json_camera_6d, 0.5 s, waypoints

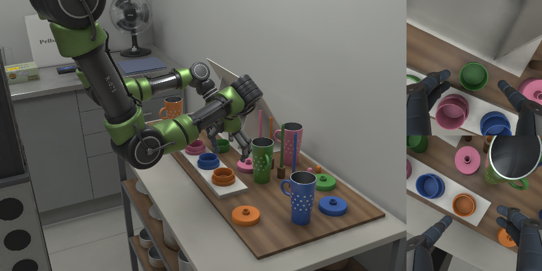R 84 51 1406, 13 82 55, 85 20 -49, 80, tips 0 -49 145, 12 48 147, -12 48 147. L 63 -6 1680, 16 84 53, 69 29 -66, 85, tips 0 52 145, 12 -50 147, -12 -51 147. Base. Camera 1698, -4 -90 -43
{"right": {"position": [0.084, 0.051, 1.406], "rotation": [0.508, -0.535, 0.675, 0.852, 0.195, -0.486], "gripper": 0.080, "thumb": [0.000, -0.049, 0.145], "index": [0.012, 0.048, 0.147], "middle": [-0.012, 0.048, 0.147]}, "left": {"position": [0.063, -0.006, 1.680], "rotation": [0.705, -0.470, 0.531, 0.691, 0.287, -0.664], "gripper": 0.085, "thumb": [0.000, 0.052, 0.145], "index": [0.012, -0.050, 0.147], "middle": [-0.012, -0.051, 0.147]}, "base": [0.000, 0.000, 0.000]}

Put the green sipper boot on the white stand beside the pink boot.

{"right": {"position": [0.083, 0.051, 1.406], "rotation": [0.508, -0.535, 0.675, 0.852, 0.194, -0.487], "gripper": 0.080, "thumb": [0.000, -0.049, 0.145], "index": [0.012, 0.048, 0.147], "middle": [-0.012, 0.048, 0.147]}, "left": {"position": [0.065, 0.020, 1.693], "rotation": [0.705, -0.469, 0.531, 0.691, 0.286, -0.664], "gripper": 0.073, "thumb": [0.000, 0.045, 0.145], "index": [0.012, -0.044, 0.147], "middle": [-0.012, -0.044, 0.147]}, "base": [0.000, 0.000, 0.000]}
